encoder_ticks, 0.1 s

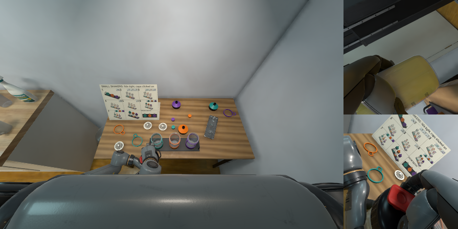R joints -15 7 -76 103 -43 -72 59, 252 124 996, 0 -1 -100, 96 29 0, 95, tips 15 -18 120, 28 93 126, 6 94 126, -17 93 121. L joints -1 44 -63 66 -36 64 -54, 256 104 877, 47 -84 -27, 88 47 6, 96, tips 17 12 122, 29 -108 122, 6 -92 124, -17 -97 121. Torso joints 916. Base. Head 0 58. Camera 119 1 1656, 53 0 -85, 0 -100 0
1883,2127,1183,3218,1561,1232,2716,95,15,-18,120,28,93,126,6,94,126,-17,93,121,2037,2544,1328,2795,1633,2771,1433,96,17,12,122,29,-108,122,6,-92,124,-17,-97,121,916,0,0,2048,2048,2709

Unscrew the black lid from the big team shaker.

1882,2128,1182,3221,1560,1231,2716,81,16,7,126,28,70,127,4,82,126,-17,93,121,2036,2544,1328,2795,1633,2770,1433,95,17,13,122,29,-107,123,6,-87,124,-17,-98,121,916,0,0,2048,2048,2709
